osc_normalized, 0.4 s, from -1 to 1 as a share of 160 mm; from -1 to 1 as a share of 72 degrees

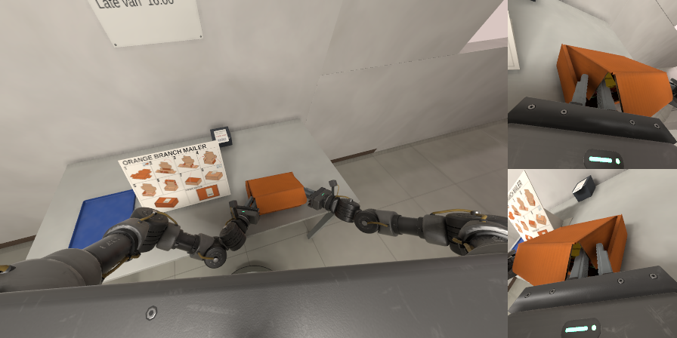R 494 -250 917, 68 64 -37, 57 -77 -29, 16. L 460 -29 914, 83 -42 -37, -32 -90 29, 18. Base. Head -4 54. Camera 122 -6 1615, 59 -4 -81, -7 -100 0

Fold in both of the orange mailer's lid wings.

[0.079, 0.018, 0.178, -0.028, 0.144, -0.002, 0.84, 0.074, 0.010, 0.179, -0.016, 0.140, 0.000, 0.82, 0.000, 0.000, 0.000, 0.000, 0.000]
